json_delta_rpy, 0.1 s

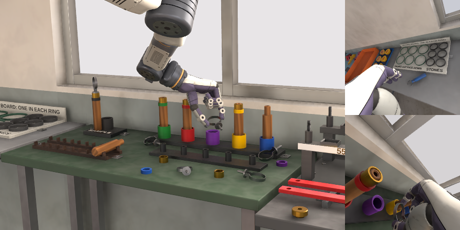R 409 -695 892, -21 -31 -92, 24 -93 26, 20, tips 15 23 124, 15 71 125, 6 43 67, -10 41 60, -21 40 54. L 609 -5 1147, 0 0 -100, -100 0 0, 96, tips 15 12 123, 21 -106 124, 4 -106 125, -13 -107 122, -28 -104 102. Base. Camera -955 -277 1220, 95 -21 -22, -23 -97 -3

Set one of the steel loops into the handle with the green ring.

{"right": {"position": {"x": 1.5, "y": 7.0, "z": 8.9}, "rotation": {"roll": -0.8, "pitch": -3.7, "yaw": -1.5}, "grip": 0.05, "index": {"index_x": -0.1, "index_y": -1.0, "index_z": -0.1}, "ring": {"ring_x": -0.9, "ring_y": 0.8, "ring_z": -1.0}}}
